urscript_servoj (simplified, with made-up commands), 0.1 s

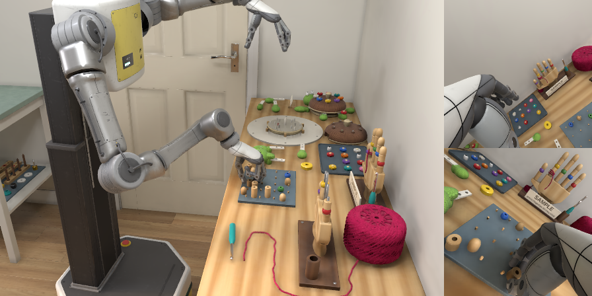R joints 21 25 -55 110 -1 -81 61, 542 -75 33, 0 0 -100, 100 7 0, 18, tips 16 32 134, 26 66 136, 7 67 136, -11 43 71. L joints 85 54 -61 135 67 -99 95, 556 86 440, 0 0 -100, -100 0 0, 104, tips 9 10 133, 25 -112 135, 6 -113 135, -11 -113 131. Torso joints 816. Base. Camera 720 -1289 731, -20 88 -43, 98 22 0
right: servoj([0.3645, 0.4283, -0.9649, 1.9259, -0.0204, -1.4095, 1.0692])
right: rq_move(211)
right: set_thumb([0.016, 0.032, 0.134])
right: set_index([0.026, 0.066, 0.136])
right: set_middle([0.007, 0.067, 0.136])
right: set_ring([-0.011, 0.043, 0.071])
left: servoj([1.4880, 0.9470, -1.0576, 2.3534, 1.1644, -1.7304, 1.6548])
left: rq_move(0)
left: set_thumb([0.009, 0.010, 0.133])
left: set_index([0.025, -0.112, 0.135])
left: set_middle([0.006, -0.113, 0.135])
left: set_ring([-0.011, -0.113, 0.131])
set_torso([0.816])
set_base([0.000, 0.000, 0.0000])

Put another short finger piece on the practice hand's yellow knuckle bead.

right: servoj([0.3625, 0.4281, -0.9659, 1.9254, -0.0234, -1.4076, 1.0701])
right: rq_move(255)
right: set_thumb([0.017, 0.036, 0.134])
right: set_index([0.026, 0.059, 0.135])
right: set_middle([0.007, 0.061, 0.135])
set_base([0.000, 0.000, -0.0001])
